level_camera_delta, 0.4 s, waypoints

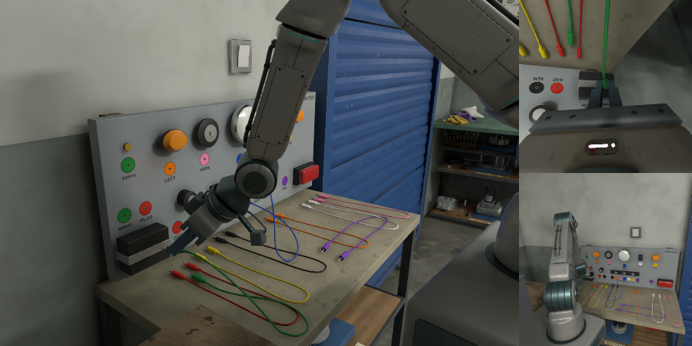R -157 340 652, -68 71 18, -26 0 -97, 11. Base. Camera 453, 0 29 96, 100 0 0

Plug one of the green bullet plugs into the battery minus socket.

R460437503500531500489 B500500500
